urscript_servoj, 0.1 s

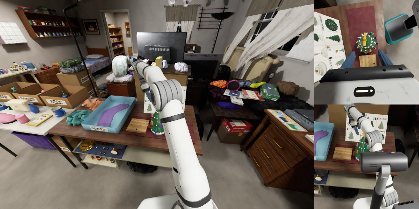R joints -14 36 59 -17 97 123, 653 80 331, -12 -33 -94, -94 33 1, 70. Torso joints 426. Camera 12 138 715, 81 -12 -57, -14 -99 0
servoj([-0.2411, 0.6314, 1.0291, -0.2920, 1.6843, 2.1425])
rq_move(93)
set_torso([0.426])

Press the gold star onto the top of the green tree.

servoj([-0.2903, 0.5935, 1.0582, -0.3143, 1.6597, 2.0430])
rq_move(91)
